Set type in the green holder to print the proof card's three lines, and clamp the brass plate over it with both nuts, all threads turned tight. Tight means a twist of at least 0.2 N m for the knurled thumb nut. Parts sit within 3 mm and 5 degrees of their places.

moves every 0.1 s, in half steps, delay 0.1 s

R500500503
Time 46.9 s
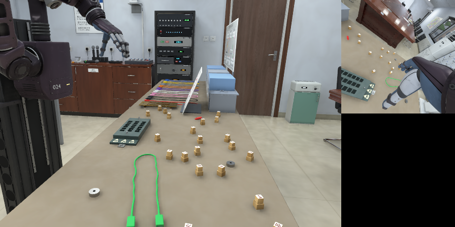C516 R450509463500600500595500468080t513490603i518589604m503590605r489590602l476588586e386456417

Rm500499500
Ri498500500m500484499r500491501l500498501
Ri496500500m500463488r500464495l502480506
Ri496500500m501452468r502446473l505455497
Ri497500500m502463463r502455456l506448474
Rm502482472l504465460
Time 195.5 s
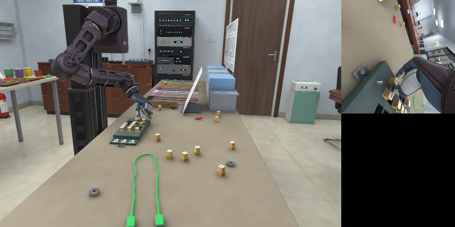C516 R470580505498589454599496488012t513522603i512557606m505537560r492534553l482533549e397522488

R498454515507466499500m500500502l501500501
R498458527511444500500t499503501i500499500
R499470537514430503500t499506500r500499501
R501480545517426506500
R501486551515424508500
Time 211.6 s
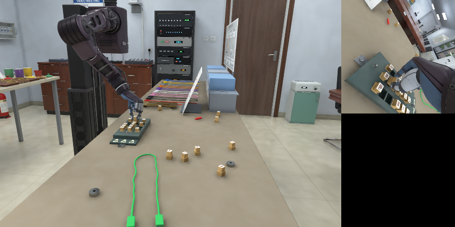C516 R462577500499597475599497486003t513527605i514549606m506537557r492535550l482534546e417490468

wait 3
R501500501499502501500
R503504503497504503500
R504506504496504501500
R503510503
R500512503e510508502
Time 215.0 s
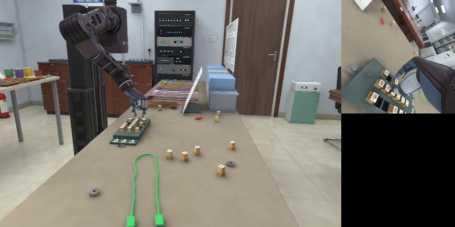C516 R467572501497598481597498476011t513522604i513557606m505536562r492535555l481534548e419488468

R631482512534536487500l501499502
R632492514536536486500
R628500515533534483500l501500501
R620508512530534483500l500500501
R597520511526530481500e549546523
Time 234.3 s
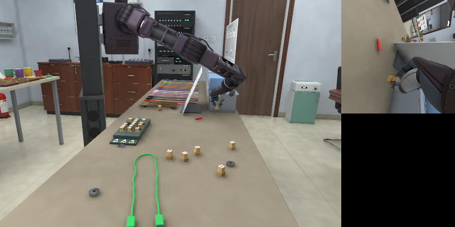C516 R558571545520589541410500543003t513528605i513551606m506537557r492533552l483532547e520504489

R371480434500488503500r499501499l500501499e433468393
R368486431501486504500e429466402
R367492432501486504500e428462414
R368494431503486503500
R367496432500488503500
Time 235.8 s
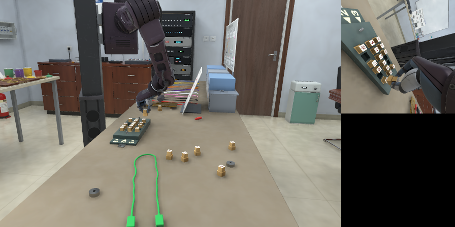C516 R471571500505589546401497515003t513528605i513551606m506537557r491535550l482533546e478476447

R496526498
hold
hold
R500500503
hold
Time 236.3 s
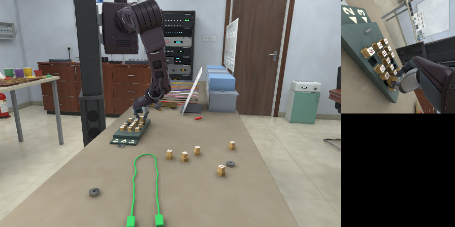C516 R469577499503589545401497513003t513528605i513551606m506537557r491535550l482533546e480480448

hold
hold
hold
hold
hold
R501500501
R503500503
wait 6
R500502503500500497500
R500504503499500496500
R500508503499500496500
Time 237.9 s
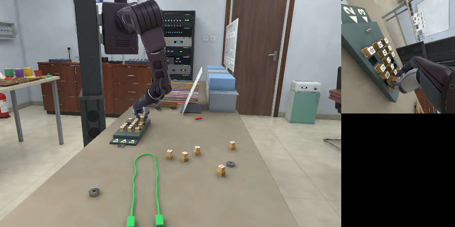C516 R469577499504589545401497513003t513528605i513551606m506537557r491535550l482533546e480480448

R500510503
R500512503
R500512503
R500514503
R501512501
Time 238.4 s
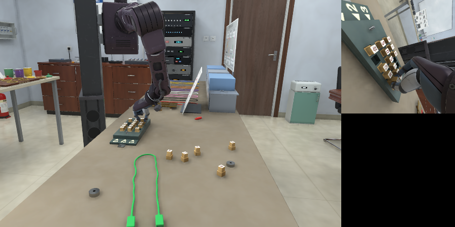C516 R469579499505589545401499514003t513528605i513551606m506537557r491535550l482533546e480482448

hold
R500504503
hold
R500500503
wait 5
Rt502506498
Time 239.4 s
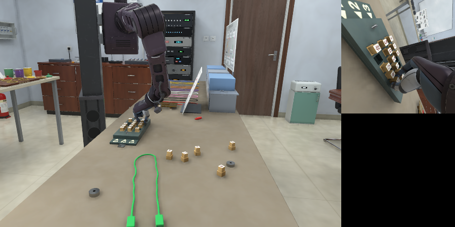C516 R469581499505589545401499514003t513528605i513551606m506537557r491535550l482533546e481483448

Rt501503499i500498499
Rt500499500i500501500
Rt500497500i500502500
Rt500495500i500504500
Rt500495500i499505500m500500502r500500501l500500501
Rt500496500i499506500r500500502
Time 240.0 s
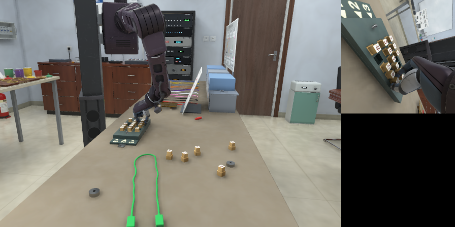C516 R469581499505589545401499514007t513525605i513552605m506537557r491535550l482533546e481483448

Rt500498500i499506500r500500503l500500502
Rt500500499i499506500m500500502
R497488503t500501500i499507501
R497470503m500500502r500500502l500500501
R505454487494488500500m500500502l500500501
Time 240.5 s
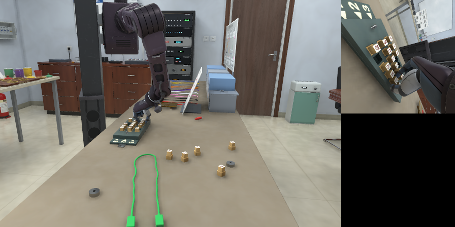C516 R469580499505589545401499513012t513522604i513557605m506537560r491535553l482533548e481483448

R517446465484470501500i500501500l500500501
R531452436472452499500i500497500r500499501
R540464414468444497500
R545476401466442493500i500497500
R545484396468442492500
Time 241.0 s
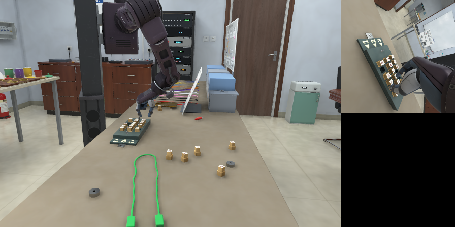C516 R475569485495595529401500483011t513523605i512557606m506537562r491534555l482533549e478475447

R545488393468442489500
R545492390468442486500
R542496393471444483500
R538498402475448482500
R535500408478450482500e499476501
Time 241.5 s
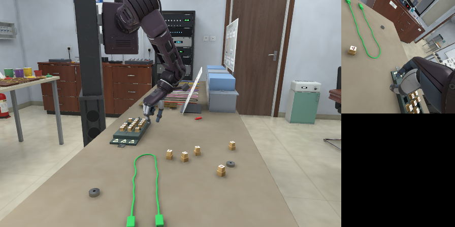C516 R485567459498600504420501440011t513523605i512557606m506537562r491534555l482533549e476471447

R533504409480450481500e506472503
R535508408480450478500e510476505
R535512411483448475500
R529518419485450475500
R518522440489458480500
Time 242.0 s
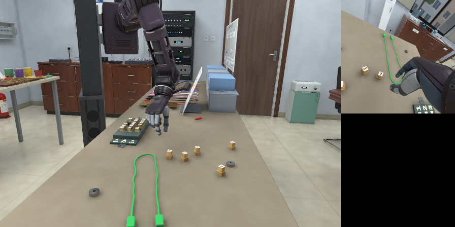C516 R494569437517598491450501413011t513523605i512556606m506537562r491534555l482533549e477466447

R510524464492468486500
R505524485496482490500
R500522497
R499514501499498499500
hold
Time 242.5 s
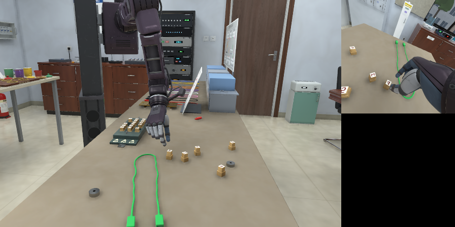C516 R496574430528596491467501406011t513523605i512556606m506537562r491534555l482533549e477469447

hold
hold
R506516500
R511532498
R516540496
R511534498
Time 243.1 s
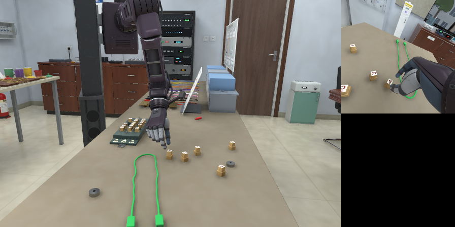C516 R497578429528596491468500405011t513523605i512556606m506537562r491534555l482533549e478473447

R507524499
R501516501
hold
hold
hold
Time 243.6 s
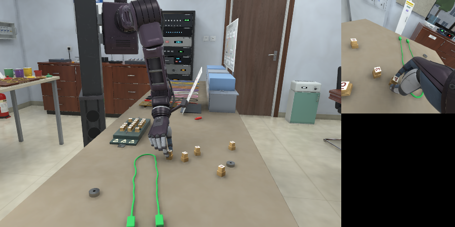C516 R498584429528596491468500405011t513523605i512556606m506537562r491534555l482533549e479478447

Rt500505500i501494500l501499501
hold
Rt500505500i501494500
Rt500505500i500494500
Rt500502499i500497499
R501500501t501506498i501494498m500500499r500500498l500501499
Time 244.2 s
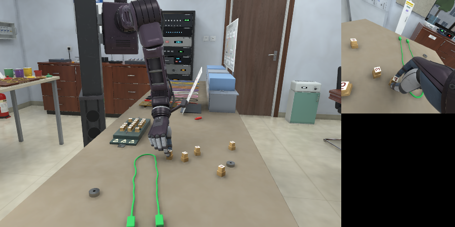C516 R498584429528596491468500405004t513527605i513551606m506537562r491534556l482533550e479478447

R501498501m500500497l500500498
R501482501t500508498i501493498r500500497
R498460504500502500500m500500497l500500498
R489434515500512500500m500500497r500500498l501500498
R476422533500528500500
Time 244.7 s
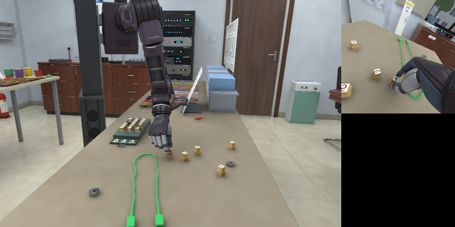C516 R498580429528596491467500406003t512528604i513550606m506537559r491533553l482533548e479475447

R454434562500546500500t501507499i501492498r500501498l500501498
R436458587499558501500
R424478603499564501500
R421486609499566501500
R421490611501568501500
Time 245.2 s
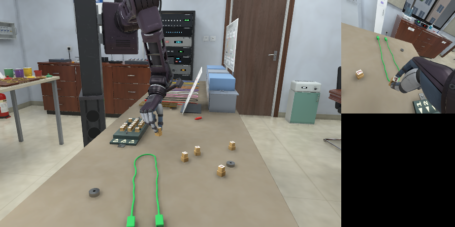C516 R487567443523596481436500423003t512528605i513550606m506537557r492534551l482534546e477467447

R421492611501568501500
R423494612500568503500
R426496612500568503500
R429498612500570503500
R432502612501570501500
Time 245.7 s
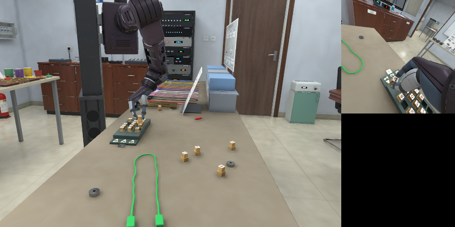C516 R469565469509596472405499468003t512528605i513550606m506537557r492534551l482534546e480477447

R435508615501564501500
R442516611501556501500
R458538588500536503500e517582525
R477556557
R493556528
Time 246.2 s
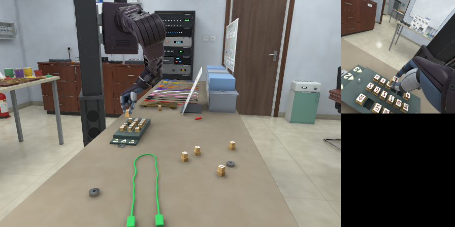C516 R454568493495596471401499514003t512528605i513550606m506537557r492534551l482534546e482492451

R497538511
R500518503
hold
hold
R500500503
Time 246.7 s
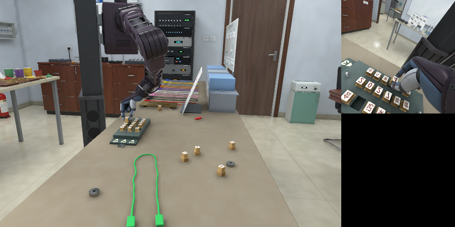C516 R453577496494596472401498516003t512528605i513550606m506537557r492534551l482534546e484500454

hold
hold
R500500500
hold
hold
R500500503
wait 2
R500502503499500496500
R500504503496500493500
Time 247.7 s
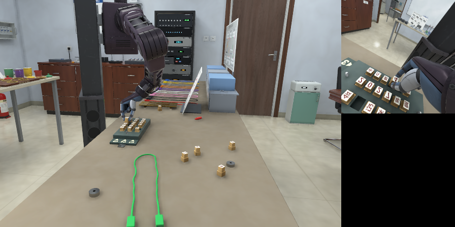C516 R453577496494596472401498516003t512528605i513550606m506537557r492534551l482534546e484500454

R500506503496500493500
R500510503
R500512503499500499500
R500512503
R499512501
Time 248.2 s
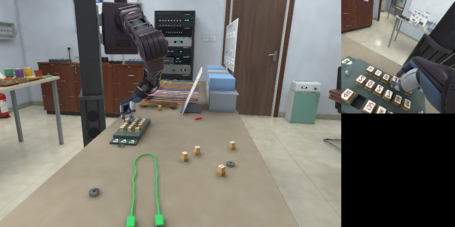C516 R453579496498595470401502516003t512528605i513550606m506537557r492534551l482534546e484502454

R499510501
R499508501
R501504501
hold
hold
Rt501504499i501497499
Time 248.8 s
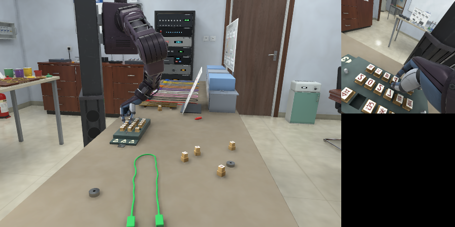C516 R453581496497595470401502516003t512528605i513550606m506537557r492534551l482534546e484503455

Rt500499500i500499500
Rt500498500i500502500
Rt500496500i499504500
Rt500494499i499508499m500500501r500500501l500500501
Rm500500502r500500502l500499502
Rt500495499i499507499l500499503
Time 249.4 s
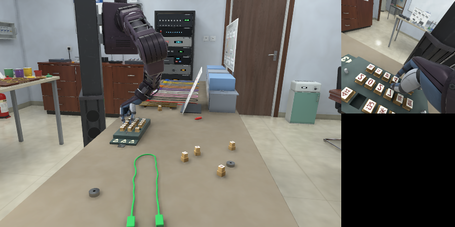C516 R453581496497595470401502516007t513525605i513552605m506537557r492534551l482534546e484503455

Rm500500502r500500502l501499502
R500490503r500500502l501499502
R501472501i500499501m499500502l501500501
R507456510500512500500i501497501r500500502l500500501
R513452526500536500500t500501501m500500502l500500501
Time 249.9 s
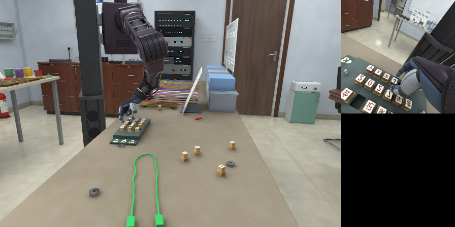C516 R453579496498595470401503516014t513521604i512559605m506537559r492534554l482532549e484502454

R524458549500558500500t500502501m500500502l500500501
R533468568500572500500i500499500
R539478581501576501500t500502500
R540484588501576501500m500500501
R543488591501576501500
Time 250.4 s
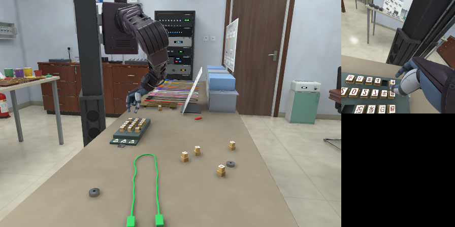C516 R459570508485595474417503556012t513522605i513556606m505537562r492534555l482533550e484495452

R542490592500576500500
R542494592501574499500
R540496591501572499500
R536496584503566500500
R532498576503560500500
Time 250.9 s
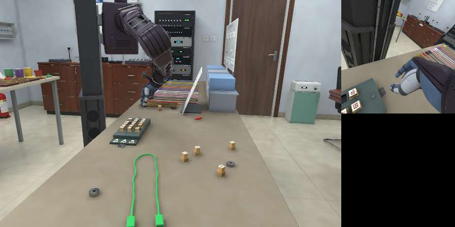C516 R468568529473595487464502593011t513523605i513556606m505537562r492534555l482533550e486499454

R530498571501556499500
R529500566501554499500
R529500566501554499500
R529502566501554499500
R531504572500558497500
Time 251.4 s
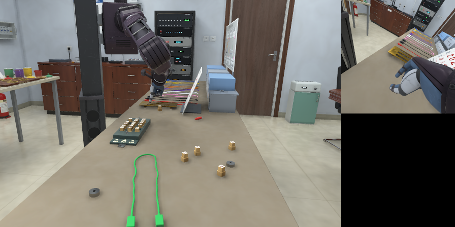C516 R476567546470595502510501599011t513523605i513556606m505537562r492534555l482533550e485508458

R534506578500564497500
R534510581500570497500
R532514579501574499500
R527518568500570497500
R519524550499560499500
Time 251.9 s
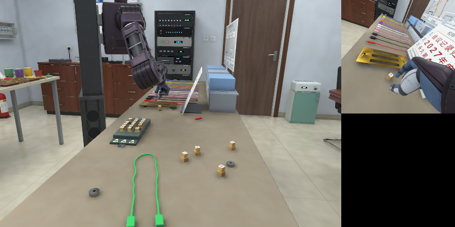C516 R484569564475595517559501581011t513523605i513556606m505537562r492534555l482533550e475529470

R513526532499544499500
R505528514499524499500
R501520504
R499512501
hold
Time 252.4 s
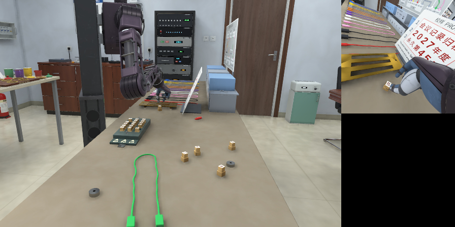C516 R487574571482596524581501558011t513523605i513556606m505537562r492534555l482533550e463540480

hold
hold
R495518507
R492534512
R491542514
R491534511
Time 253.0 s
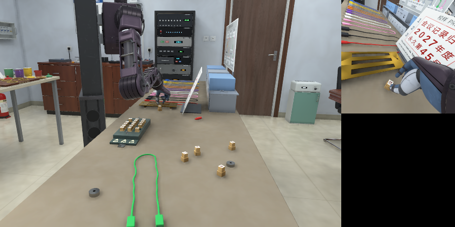C516 R486578572482596523581500559011t513523605i513556606m505537562r492534555l482533550e462541481

R495526507e497502503
R497518503
R501510501
hold
hold
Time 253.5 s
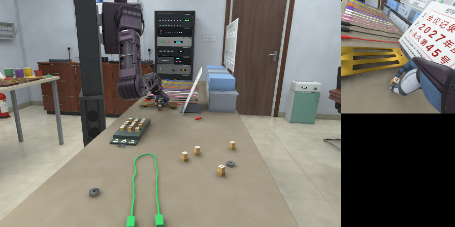C516 R485583573483596524581500559011t513523605i513556606m505537562r492534555l482533550e461541482

hold
Rt500505500i500494500
hold
Rt500505500i500494500
Rt500505500i501494500
Rt500502499i500497499
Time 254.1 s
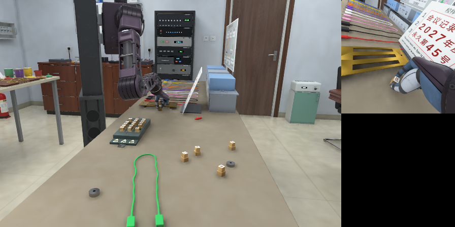C516 R485584573483596524581500559004t513527605i513551606m505537562r492534555l482533550e461541482

Rt500506498i501493498m500500498r500500499l500500499
R500492503m500500497r500500497l501500498
R500476503t500508498i501493498
R499452499500494500500m500500497l501500498
R500428492500484500500m500500497r500500498l500500498
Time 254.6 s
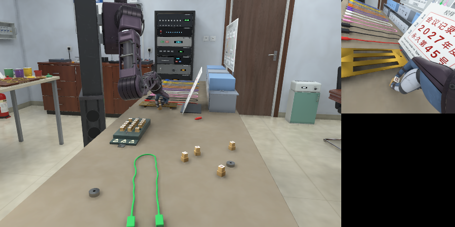C516 R485581573483596524581500559003t512527604i513550606m505537560r492534553l483533548e461541482

R495428472500464500500
R492446447500444500500
R486470426500432500500
R484480412500428500500
R482486410501432501500t502507498m500500499r500501499l500501499
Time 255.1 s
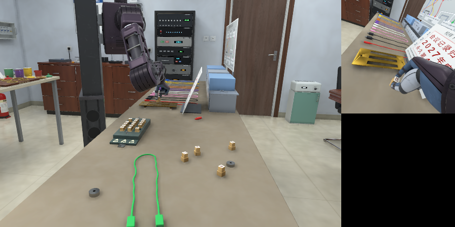C516 R483568562476596515553500585003t512528605i513550606m505537557r492534551l482533547e475530470

R485490416501440501500
R486494426501448501500
R488496434499452501500
R490496439499458501500
R490498442500460500500
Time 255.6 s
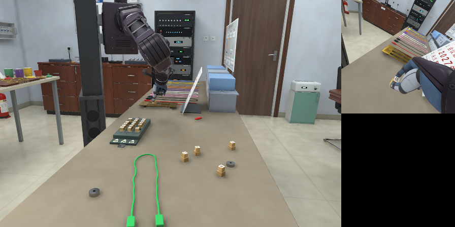C516 R479566543472596503510500599003t513528605i513550606m505537557r492535550l482534546e485505456

R488498443501460501500
R488498440501458501500
R488498434499454501500
R486498429500450500500
R483500420500444500500
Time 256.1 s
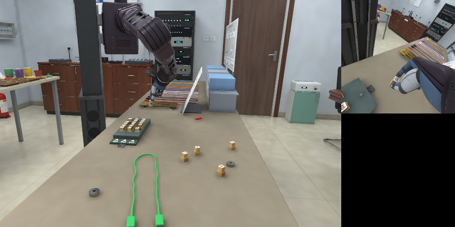C516 R476565527472596494476499597003t513528605i513550606m505537557r492535550l482534546e486493452

R481500411500438500500
R480502404499434501500
R477504401499430501500
R477506401499428501500
R477508401500428500500
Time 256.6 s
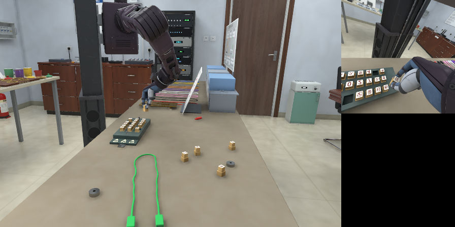C516 R472566505478596481431499572003t513528605i513550606m505537557r492535550l482534546e483485450

R480514407499428501500
R482518413497428500500t500506499
R486528431497436500500
R490538457499450499500
R494544481500468500500
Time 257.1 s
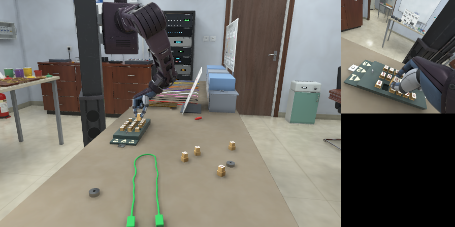C516 R467570484491596472403498525003t513527605i513550606m505537557r492535550l482534546e482483449

R499538496
R500526500
R500512503499500499500
hold
hold
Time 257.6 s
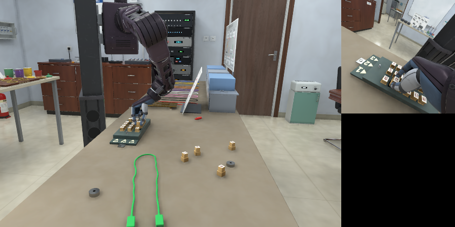C516 R467577483494596472401498516003t513527605i513550606m505537557r492535550l482534546e483489450

hold
R501500501
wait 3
R500500500499498499500
R499502499499494496500
R499502499499494496500
R499504501497496497500
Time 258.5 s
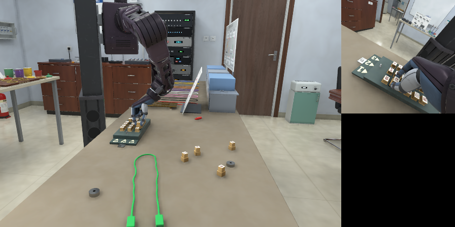C516 R467577482496596471401500513003t513527605i513550606m505537557r492535550l482534546e483490450

R500506503
R500508503
R501510501
R500512500
R500512500
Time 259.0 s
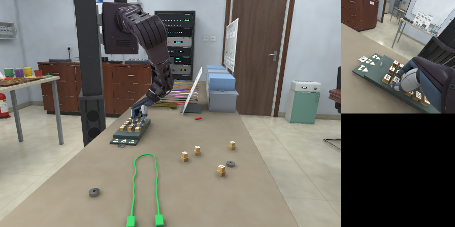C516 R467579482497595470401501512003t513527605i513550606m505537557r492535550l482534546e483491450

R500510503
R500508503
hold
hold
R499500501
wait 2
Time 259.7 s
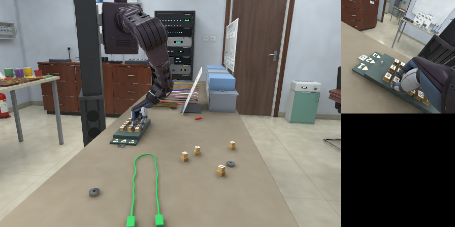C516 R467581482498595470401501512003t513527605i513550606m505537557r492535550l482534546e483493451

R501500501
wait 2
Rt500504499i500497499
Rt500499500i500499500
Rt500497500i500502500
Rt500495500i500504500
Rt500494500i499507500m500500502r500500501l500500501
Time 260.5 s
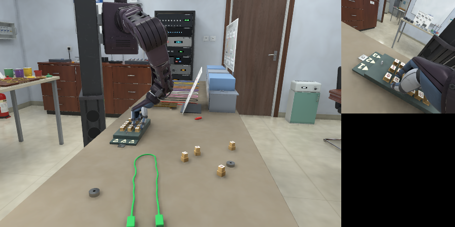C516 R467581482497595470401501512005t513526605i513551606m505537557r492535550l482534546e483493451

Ri499506499r500499502l500499502
Rt500496499m500501503r500499504
Rt500500499i500504499m500500502r500499504l501499502
R497490503m500500502r500500502
R497470503t500502500i499505501m500500502r500500502l500500501
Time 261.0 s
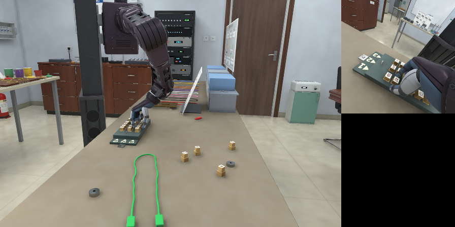C516 R467581482497595470401501512012t513520604i513554604m505537559r492534554l482533548e483493451

R517460492500500489500l500500501
R553462478498500469500i500500501l500500501
R585474465498498448500i500497500m500500501l500500501
R605484460498496439500
R613492461503492435500
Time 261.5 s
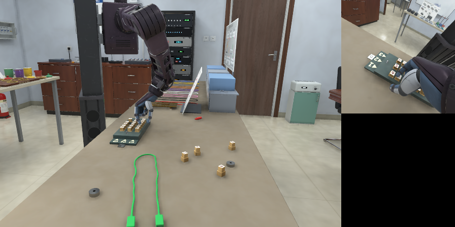C516 R476574478514594469402518512012t513522604i513558605m506537561r492534556l482532549e481482448

R617496465505488435500m500499501
R619498472510484437500
R620500479512478437500
R619500488517472438500
R615502497519464441500
